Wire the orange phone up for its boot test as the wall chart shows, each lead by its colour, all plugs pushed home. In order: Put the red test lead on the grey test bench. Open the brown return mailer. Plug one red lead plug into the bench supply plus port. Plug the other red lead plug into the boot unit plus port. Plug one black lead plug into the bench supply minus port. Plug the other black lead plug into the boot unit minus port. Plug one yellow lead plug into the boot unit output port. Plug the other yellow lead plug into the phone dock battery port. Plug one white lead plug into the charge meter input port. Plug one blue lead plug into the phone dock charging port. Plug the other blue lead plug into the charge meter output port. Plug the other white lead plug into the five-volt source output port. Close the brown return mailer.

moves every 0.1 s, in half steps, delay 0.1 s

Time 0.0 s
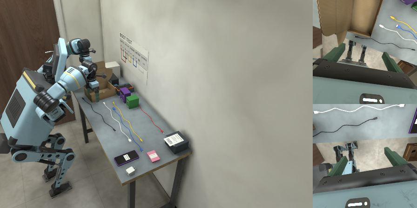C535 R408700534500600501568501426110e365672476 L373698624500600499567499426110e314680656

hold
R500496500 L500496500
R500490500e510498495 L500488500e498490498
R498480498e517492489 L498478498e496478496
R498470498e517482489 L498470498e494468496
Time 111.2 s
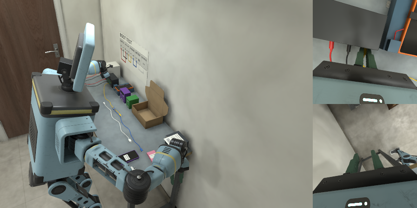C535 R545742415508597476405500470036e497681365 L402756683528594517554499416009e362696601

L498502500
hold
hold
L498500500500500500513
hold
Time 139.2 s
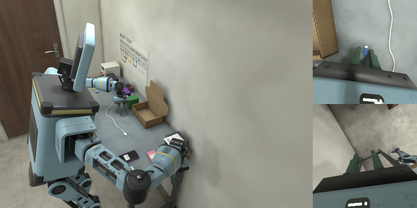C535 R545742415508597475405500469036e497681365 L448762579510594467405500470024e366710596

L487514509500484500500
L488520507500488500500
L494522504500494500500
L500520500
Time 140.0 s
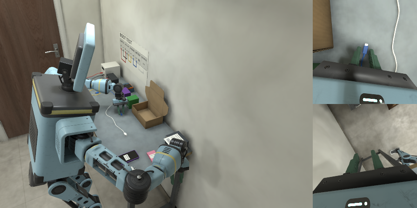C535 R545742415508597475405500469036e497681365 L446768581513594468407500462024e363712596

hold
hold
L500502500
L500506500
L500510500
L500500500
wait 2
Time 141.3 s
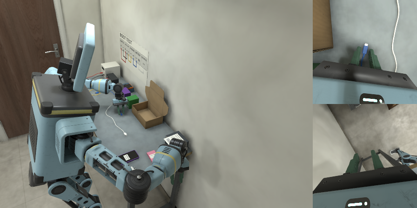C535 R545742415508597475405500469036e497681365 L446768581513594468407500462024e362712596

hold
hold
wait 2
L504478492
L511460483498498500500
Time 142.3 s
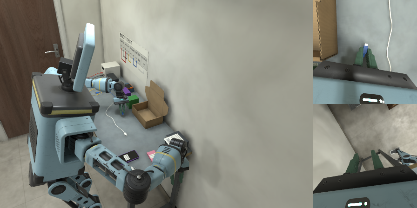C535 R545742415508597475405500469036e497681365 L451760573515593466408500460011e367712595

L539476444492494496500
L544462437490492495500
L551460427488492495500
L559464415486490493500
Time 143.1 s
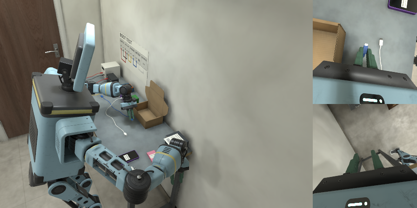C535 R545742415508597475405500469036e497681365 L475748540528584454415500448011e389718587

L552446429488488493500
L544438443490488493500
L537434452492488494500
L535430456492488494500
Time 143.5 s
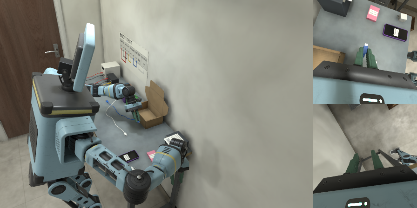C535 R545742415508597475405500469036e497681365 L486736525537578451420500440011e400717581

L530422460494488496500
L526412466494488496500
L519400479496488496500
L511392491498486498500
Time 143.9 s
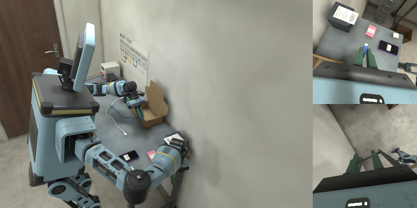C535 R545742415508597475405500469036e497681365 L493718517545575451426500433011e410710579

L504384504500484500500
L497386514500482500500
L493390522500478502500
L490388525500476502500
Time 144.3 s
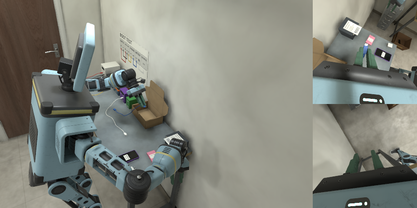C535 R545742415508597475405500469036e497681365 L493693519551574457436500423011e416696580

L490388531502472502500
L488394535502470502500e506412508
L484398539502466502500
L483402543502462502500
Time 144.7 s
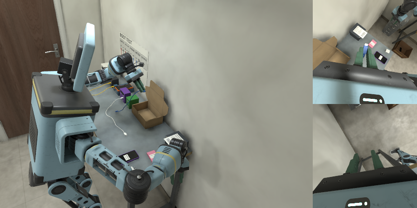C535 R545742415508597475405500469036e497681365 L490668526558576470454500411011e418677581

L481416545502458504500e492420502
L481426547502454504500e475410509
L479438549502452504500e463408512
L477444553500450504500e455408509
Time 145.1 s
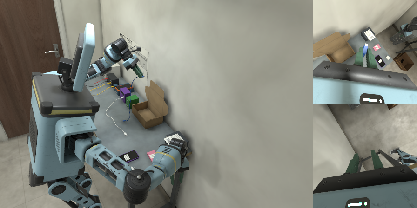C535 R545742415508597475405500469036e497681365 L486650536563578491486500401011e413658583

L477450555500448504500e454412503
L475454555502448504500e454414495
L475464549500448506500e458426491
Re500496500 L477470545500450504500e461432486
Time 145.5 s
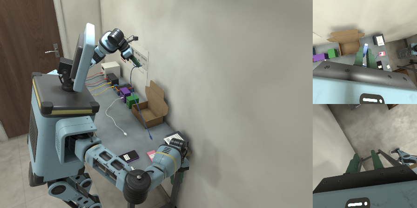C535 R545742415508597475405500469036e497682365 L481641546560579512520500402011e406644583

L482484537500460504500e469450488
L486490527500470502500e477462489
L489494523500474502500e479464487
L489496523498472502500e477468489
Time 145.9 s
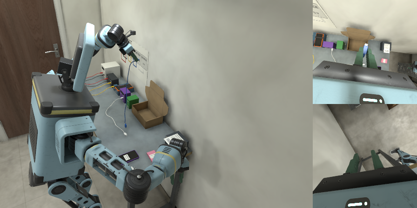C535 R545742415508597475405500470036e497681365 L477636555550581530552500414011e398630579

L487498519498474502500e481472489
L489498517500478502500e489482491
L493498514500484500500
L498500506500492500500
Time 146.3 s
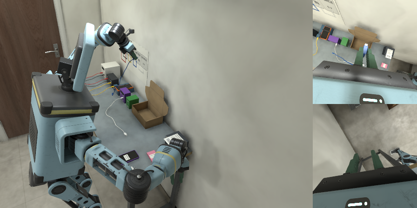C535 R545742415508597476405500470036e497681365 L474635559544582537565500424011e395626578

L498498502
hold
hold
hold
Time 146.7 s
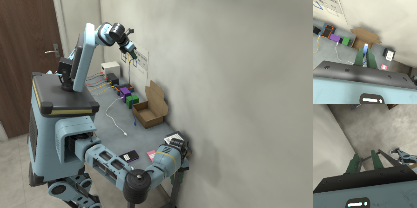C535 R545742415508597475405500469036e497681365 L474635560542582539568500427011e395626577

hold
L493520510500488500500e490498503
L485538521500480500500e477496509
L478544531500480500500e475504517
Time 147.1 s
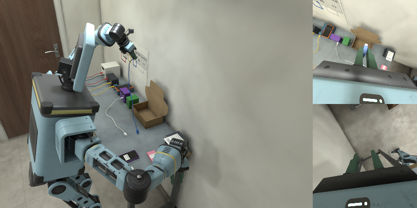C535 R545742415508597475405500469036e497681365 L473638561540582541572500431011e393625578

L476540533498484500500e477512523
L474538534498492502500
L472536536498498502500
L465546544498494502500
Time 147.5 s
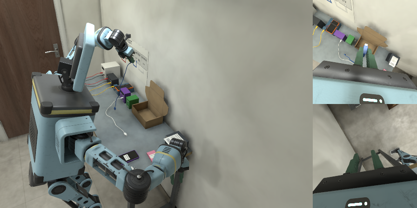C535 R545742415508597476405500469036e497681365 L467647568536582544578500437011e387629584

L459558554498486502500
L454566561498484502500
L450570567498486504500e442542539
L446568569496492504500e434542534
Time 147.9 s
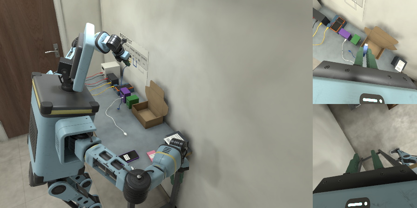C535 R545742415508597476405500469036e497681365 L459658579531583546583500444011e380636591

L444566571496498504500
L441566573496502504500
L441566573496504504500
L444566571496506504500
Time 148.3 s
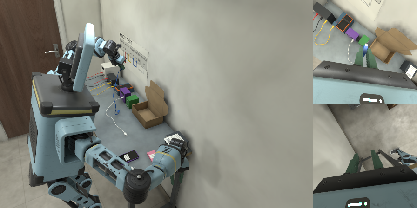C535 R545742415508597476405500469036e497681365 L447673594528585544584500446011e364647598

L446566571496508504500
L448568569496510504500
L448570569496510504500
L448572567496510504500
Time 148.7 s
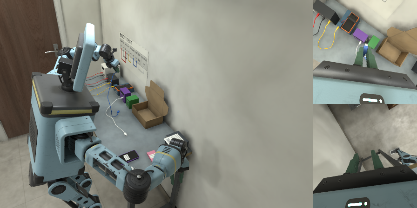C535 R545742415508597476405500469036e497681365 L435688610528588539581500441011e347661601

L450574567494512504500
L452574565496514504500
L452578565496514504500
L452578563496516504500
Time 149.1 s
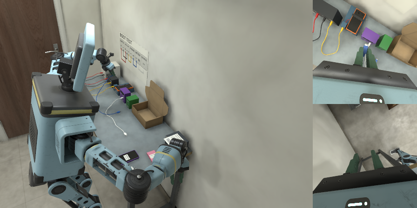C535 R545742415508597476405500469036e497681365 L422707626529590533574500433011e330672597

L454580563496516504500
L462582562496516504500
L470584558496516504500
L481580555498512504500
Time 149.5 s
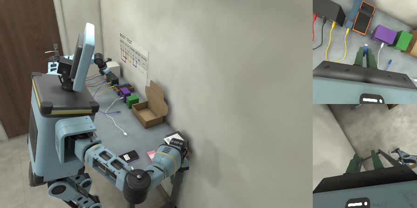C535 R545742415508597476405500469036e497681365 L413725640530592525565500424011e326675596

L487574549498510504500
L488558539500510504500
L482546533500510502500
L484542529498508502500
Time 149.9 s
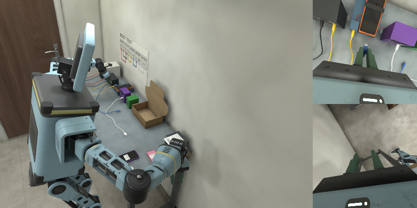C535 R545742415508597475405500469036e497681365 L410739649529593522559500420011e329677597

L490542529498506502500
L498540526500504502500e523498509
L505536520
L507520514500502500500
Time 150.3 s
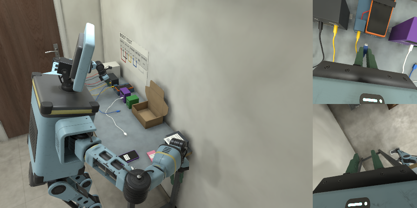C535 R545742415508597475405500469036e497681365 L407748655529594519555500417011e333677599

L504512506
hold
hold
hold
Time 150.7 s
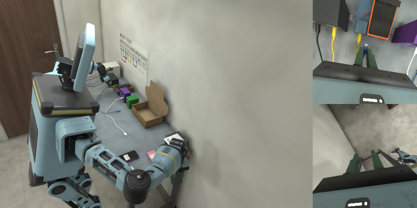C535 R545742415508597475405500469036e497681365 L408751657529594519555500416011e336677600

hold
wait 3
L511508489
L523518477500500498500
L532522476
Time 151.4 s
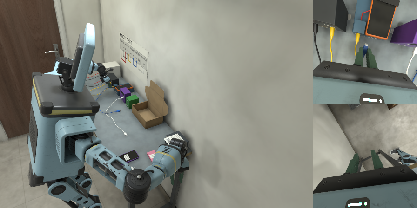C535 R545742415508597475405500469036e497681365 L410752656530594519554500416011e336678600

L531518484
L526512496
L522508503
L512504505
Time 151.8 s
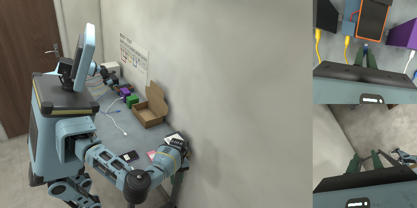C535 R545742415508597475405500469036e497681365 L417756653530593519555500416011e342678601

hold
hold
hold
L502500500
L506500504
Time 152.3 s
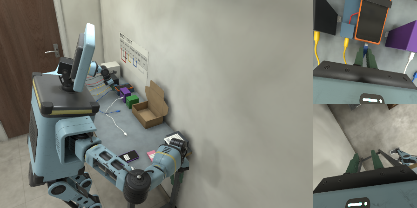C535 R545742415508597475405500469036e497681365 L417756654530593519555500416011e342679601

L508498506
L510498507
L512498507502500498500
L513498509
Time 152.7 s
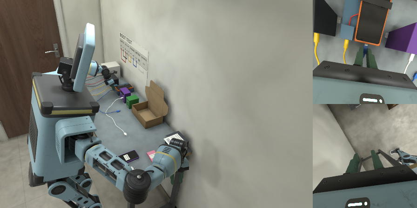C535 R545742415508597476405500469036e497681365 L418756654529594519555500416011e344679602

L517498511
L521498513
L500502502500500500500
L496500498500500498500
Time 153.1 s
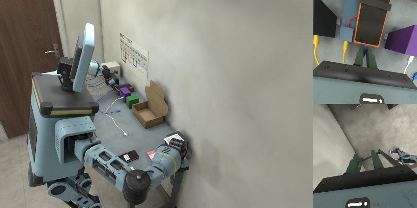C535 R545742415508597475405500470036e497681364 L419756655529594518554500416011e345679602

hold
L496500498
hold
hold
L500500500500500500500
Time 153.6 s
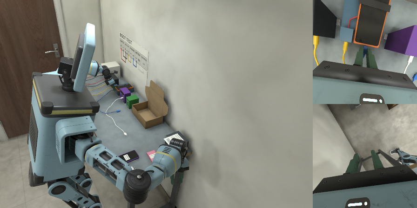C535 R545742415508597475405500470036e497681365 L419756655530593519554499416011e345679602

hold
hold
hold
L498500500500500500513
hold
